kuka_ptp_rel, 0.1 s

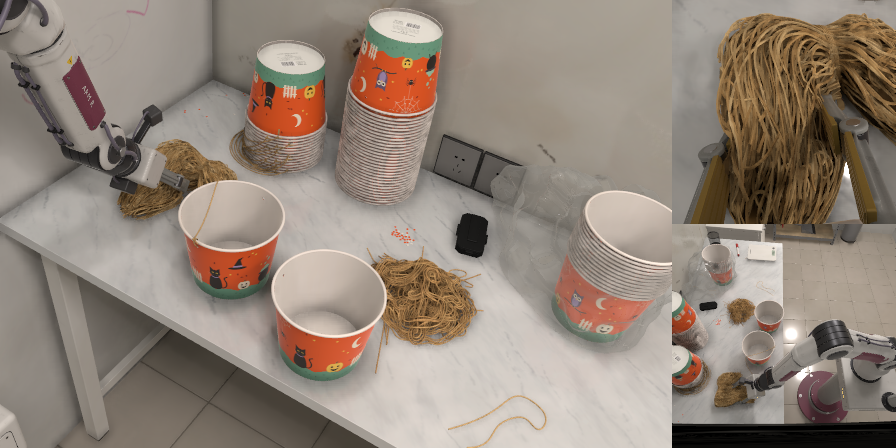R joints -11 50 110 0 -22 0, 670 126 24, 66 13 -74, 19 -98 0, 62. Camera -72 -556 842, 68 29 -67, 49 -87 12

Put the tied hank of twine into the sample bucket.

GRIP(56.2)
